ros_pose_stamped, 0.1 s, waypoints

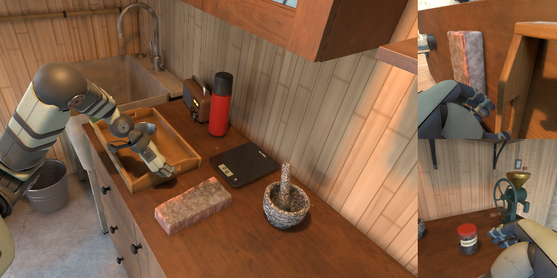R 492 -81 262, 14 75 -65, 99 -10 9, 81, tips 13 -10 103, 18 89 104, 3 90 105, -11 90 102. L 371 458 68, 31 62 -72, -67 68 29, 33, tips 13 -15 104, 17 -61 105, 4 -61 105, -11 -61 102. Camera 587 -186 705, -10 79 -61, 98 19 8
right_pose: {position: {x: 0.4922, y: -0.0815, z: 0.2623}, orientation: {x: -0.660, y: -0.623, z: -0.339, w: 0.248}}
right_gripper: {position: 0.0806}
right_thumb: {thumb_x: 0.0125, thumb_y: -0.0103, thumb_z: 0.1033}
right_index: {index_x: 0.0178, index_y: 0.0890, index_z: 0.1043}
right_middle: {middle_x: 0.0033, middle_y: 0.0896, middle_z: 0.1053}
right_ring: {ring_x: -0.0106, ring_y: 0.0899, ring_z: 0.1022}
left_pose: {position: {x: 0.3713, y: 0.4585, z: 0.0677}, orientation: {x: -0.305, y: 0.877, z: 0.258, w: 0.269}}
left_gripper: {position: 0.0331}
left_thumb: {thumb_x: 0.0129, thumb_y: -0.0153, thumb_z: 0.1045}
left_index: {index_x: 0.0172, index_y: -0.0608, index_z: 0.1051}
left_middle: {middle_x: 0.0036, middle_y: -0.0612, middle_z: 0.1050}
left_ring: {ring_x: -0.0106, ring_y: -0.0614, ring_z: 0.1021}

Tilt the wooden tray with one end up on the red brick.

right_pose: {position: {x: 0.4914, y: -0.0816, z: 0.2626}, orientation: {x: -0.660, y: -0.623, z: -0.339, w: 0.248}}
left_pose: {position: {x: 0.3737, y: 0.4672, z: 0.0497}, orientation: {x: -0.302, y: 0.876, z: 0.257, w: 0.275}}
left_gripper: {position: 0.0233}
left_thumb: {thumb_x: 0.0130, thumb_y: -0.0183, thumb_z: 0.1044}
left_index: {index_x: 0.0172, index_y: -0.0609, index_z: 0.1051}
left_middle: {middle_x: 0.0036, middle_y: -0.0608, middle_z: 0.1060}
left_ring: {ring_x: -0.0106, ring_y: -0.0616, ring_z: 0.1021}
